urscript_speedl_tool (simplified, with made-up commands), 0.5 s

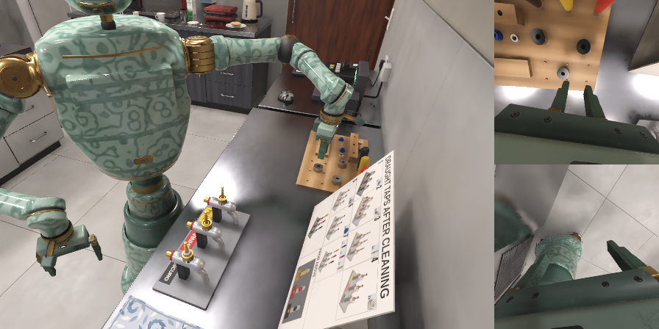R -470 738 475, 0 100 0, -90 0 -43, 110. L 264 547 777, 0 100 0, -45 0 -90, 29. Base. Camera 1561, 1 61 79, 100 -2 0

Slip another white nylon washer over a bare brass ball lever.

right: speedl(in_tool([0.000, 0.000, 0.000, 0.00, 0.00, 0.00]), a=5)
right: rq_move(0)
left: speedl(in_tool([0.074, -0.226, 0.052, -0.01, 0.01, -0.20]), a=5)
left: rq_move(188)
set_base([0.000, 0.000, 0.000])
